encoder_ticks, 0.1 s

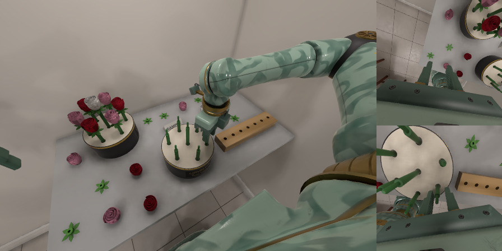R joints 109 60 -102 134 120 -100 82, 372 -233 135, 1 0 -100, 38 -93 1, 28. L joints 126 52 -95 122 -110 116 -140, 410 210 274, 6 1 -100, 13 -99 0, 34. Torso joints 277. Base. Camera 159 -37 509, 57 -31 -76, -48 -88 0
3284,2734,884,3575,3414,905,2985,28,3480,2637,972,3441,795,3362,450,34,277,0,0,2048

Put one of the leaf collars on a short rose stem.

3314,2733,890,3575,3455,886,2991,28,3480,2638,972,3442,795,3362,450,34,277,0,0,2048
